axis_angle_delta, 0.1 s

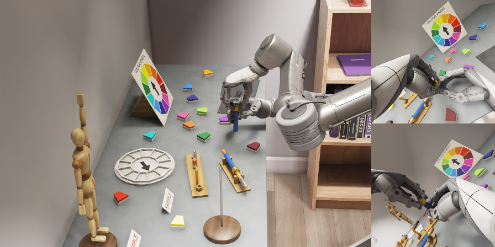R 639 17 103, 31 95 7, 94 -32 9, 8, tips 16 37 134, 25 61 136, 6 61 136, -11 60 131. L 637 24 143, 3 2 -100, -100 -6 -3, 14, tips 16 -34 135, 26 -65 136, 7 -64 136, -11 -44 72. Base. Camera 400 1544 1025, 22 -82 -52, -97 -23 -5

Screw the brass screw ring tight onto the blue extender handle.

right position: 0.0 0.0 0.0; gripper: 0.0; thumb: -0.4 2.6 -1.0; index: -0.3 -1.4 -0.6; middle: 0.0 -0.5 -0.3; ring: 0.0 -0.4 -0.2
left position: 0.1 0.1 -0.1; rotation: 0.02 0.01 -1.00 25.0; gripper: 0.0; thumb: 0.0 -0.5 -0.1; index: -0.1 0.3 -0.1; middle: 0.0 0.1 -0.1; ring: 0.0 0.0 -0.1
base: 0.0 0.0 0.0
